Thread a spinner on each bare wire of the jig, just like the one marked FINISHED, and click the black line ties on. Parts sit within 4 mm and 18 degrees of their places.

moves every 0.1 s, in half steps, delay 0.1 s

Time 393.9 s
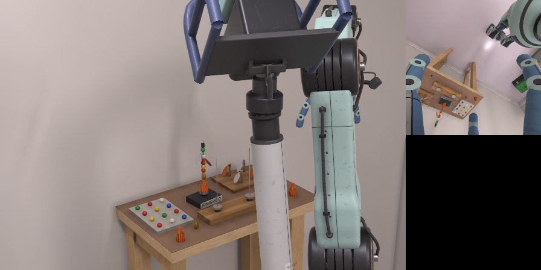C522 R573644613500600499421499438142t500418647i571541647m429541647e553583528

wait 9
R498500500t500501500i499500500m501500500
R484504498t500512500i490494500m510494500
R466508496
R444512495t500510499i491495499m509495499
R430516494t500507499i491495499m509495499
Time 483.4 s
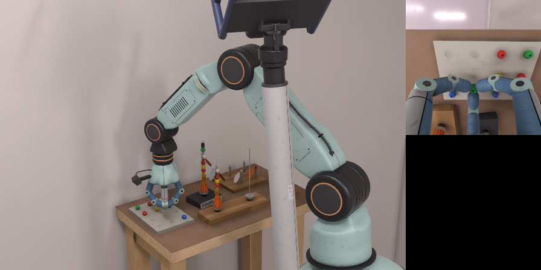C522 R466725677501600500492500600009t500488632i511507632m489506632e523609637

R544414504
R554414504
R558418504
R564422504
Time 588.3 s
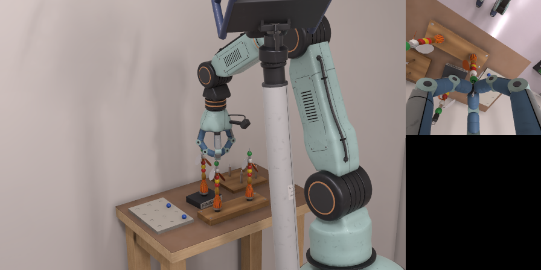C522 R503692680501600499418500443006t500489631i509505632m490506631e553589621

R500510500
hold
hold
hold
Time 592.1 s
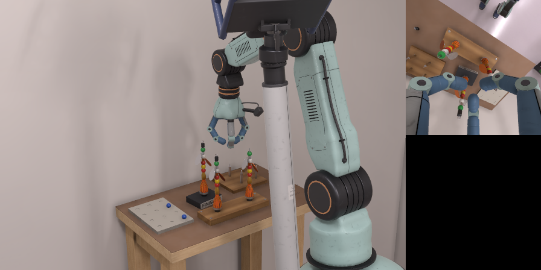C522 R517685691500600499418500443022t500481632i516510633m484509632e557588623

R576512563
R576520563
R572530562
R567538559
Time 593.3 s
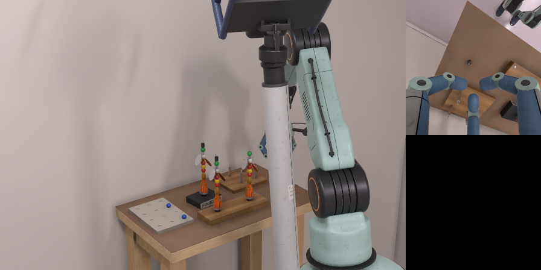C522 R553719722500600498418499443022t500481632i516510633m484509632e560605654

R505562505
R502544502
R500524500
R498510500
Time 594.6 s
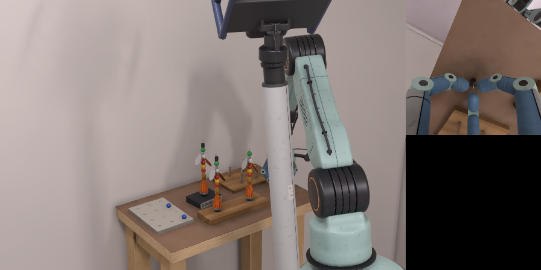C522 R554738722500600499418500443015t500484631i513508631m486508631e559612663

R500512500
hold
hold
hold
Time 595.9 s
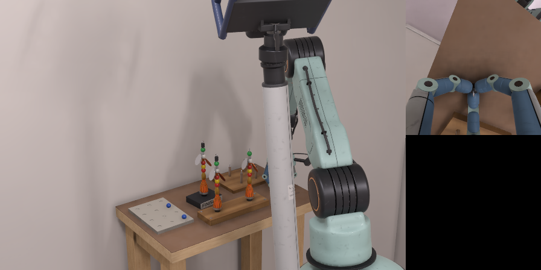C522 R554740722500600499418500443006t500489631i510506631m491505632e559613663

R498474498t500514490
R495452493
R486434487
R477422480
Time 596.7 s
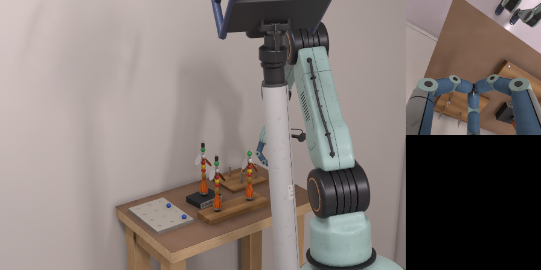C522 R546712714501600499418500443006t500490631i510506631m491505632e558598645

R458424460
R457426458
R453426455
R455436455
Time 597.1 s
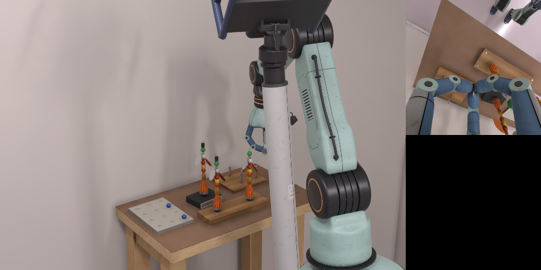C522 R537696705501600500418500443006t500490631i510506631m491505632e558591632

R457450458
R464470465
R472488475
R482498485
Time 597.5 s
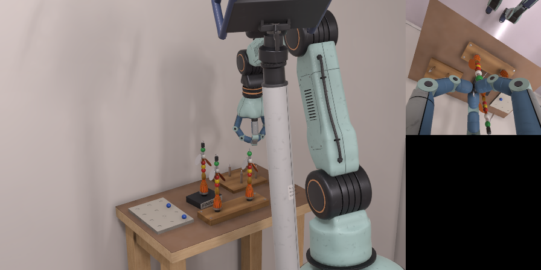C522 R529688698501600499418500443005t500490631i510506631m491505632e558589625

hold
hold
hold
R500502500
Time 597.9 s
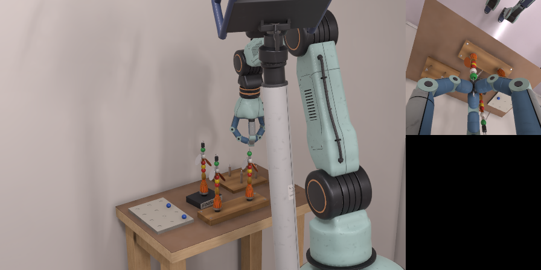C522 R528688697501600499418500443005t500490631i510506631m491505632e558588624

R500508500
R500512500
R500512502
R500512502
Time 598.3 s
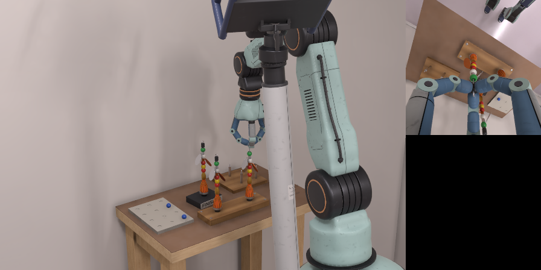C522 R528690697501600499418500443005t500490631i510506631m491505632e558589625

R500512500
R500510500
R500510500
R500508500
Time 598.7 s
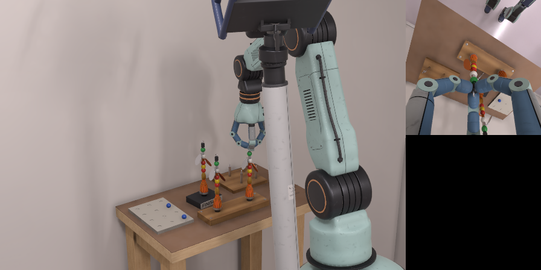C522 R528693697501600499418500443006t500490631i510506631m491505632e557589626

R500504500
hold
hold
R500504500
R500506500
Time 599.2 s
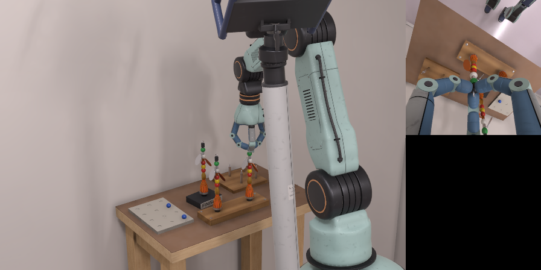C522 R528694697501600499418500443005t500490631i510506631m491505632e557589627

R500506500
R500508500
R500510500
R500512500
R500512500
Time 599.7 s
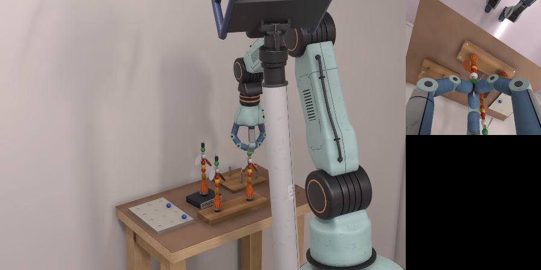C522 R528694697500600499418500443006t500490631i510506631m491505632e557589627

hold
R500514500
hold
Rt500513490i481488484m520490483
Ri480489483m519489482
R500512500
R500510500
R500506500
R500504500
R500502500
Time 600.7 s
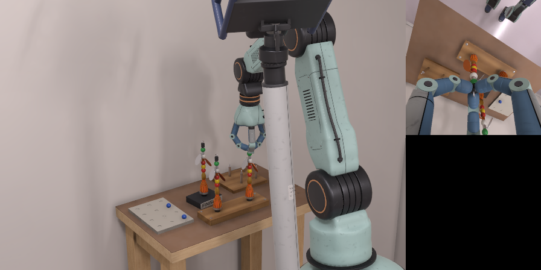C522 R528694697501600499418500443006t500490631i510506631m491505632e557590627

R500498500
R500496500
hold
R500496500
hold
hold
R500500500
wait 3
Rt500509494i487493490m512493490
Rt500502499i497498499m503499499
Rt500498500i501501500m499501500
Rt500496500i503502500m497502500
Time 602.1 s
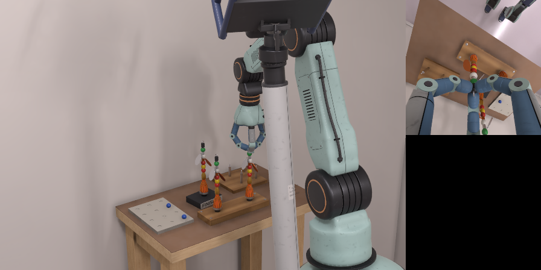C522 R528694697501600499418500443006t500489632i511506632m491506632e557589627

Rt500493500i506503500m493504500
Rt500493500i506504500m493504500
Ri504502500
Rt500498500i501501500m498501500
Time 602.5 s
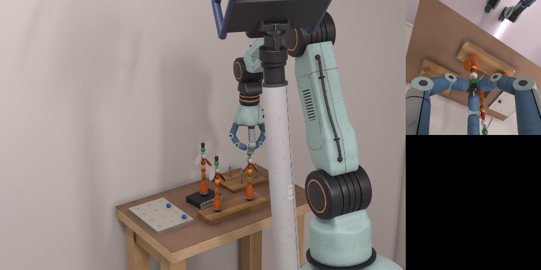C522 R528694697501600499418500443021t500482632i516509632m485509632e557589627

R500492500
R502474500
R510456500
R531446499t500501501
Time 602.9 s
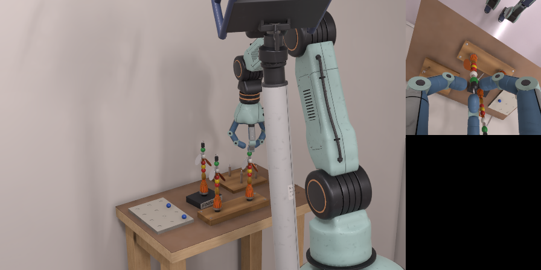C522 R528690697501600499418500443023t500480632i516509632m483510632e558588624

R553442501
R567444502
R575444501
R581444502
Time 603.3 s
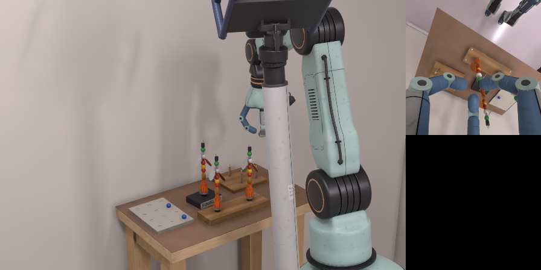C522 R540678698500600499418500443022t500481633i516509632m483510632e563586618

R579452502
R571462503
R557474502
R540488501
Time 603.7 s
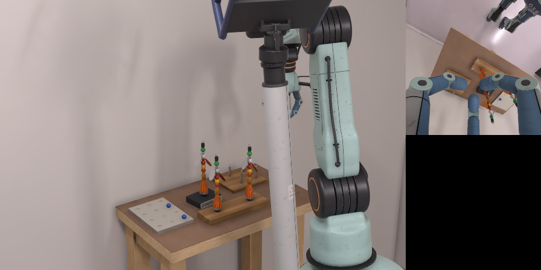C522 R556668698500600499418499443022t500481633i516509632m483510632e565585614

R526498501
hold
hold
hold
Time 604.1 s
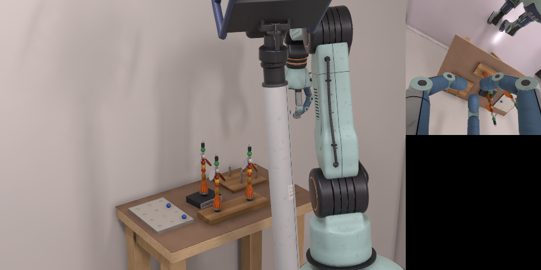C522 R560667698500600499418499443022t500481633i516509632m483510632e566585614

R500500500
hold
hold
hold
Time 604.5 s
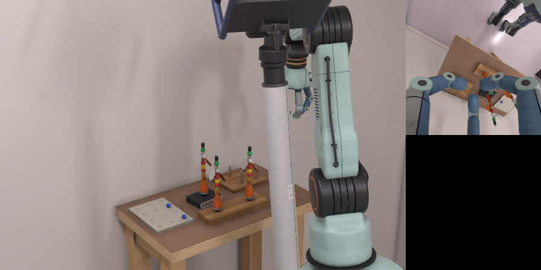C522 R560667698500600499418500443022t500481633i516509632m483510632e566585614

hold
hold
hold
hold
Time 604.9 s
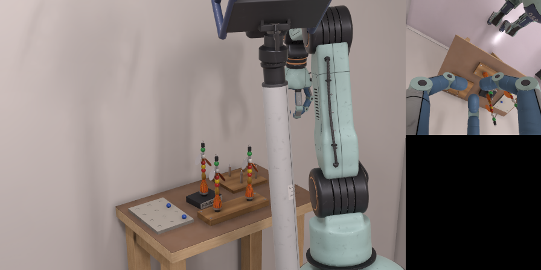C522 R560667698500600499418500443022t500481633i516509632m483510632e566585614

done
